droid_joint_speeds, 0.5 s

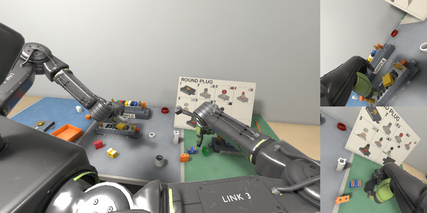R joints 109 67 -113 113 63 -61 60, 507 -314 995, 0 0 -100, 100 -10 0, 19, tips 16 23 124, 15 69 125, 6 45 63, -10 43 56, -22 42 51. L joints 115 17 -126 120 49 -86 110, 489 103 993, 26 32 -91, -96 -3 -29, 32, tips 15 -14 124, 15 -79 125, 6 -44 74, -10 -40 66, -22 -39 59. Torso joints 433. Base. Camera -27 -326 1463, 79 31 -52, 37 -93 2

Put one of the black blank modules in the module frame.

[0.00, 0.00, 0.00, 0.00, 0.00, 0.00, 0.00, 0.96, -0.002, 0.000, 0.000, 0.000, 0.000, 0.000, 0.000, 0.000, 0.000, 0.000, 0.000, 0.000, 0.000, 0.000, 0.000, -0.03, -0.05, 0.02, -0.05, 0.07, -0.07, 0.04, 0.66, 0.000, 0.000, 0.000, 0.000, 0.000, 0.000, 0.000, 0.000, 0.000, 0.000, 0.000, 0.000, 0.000, 0.000, 0.000, 0.000, 0.000, 0.000, 0.000]
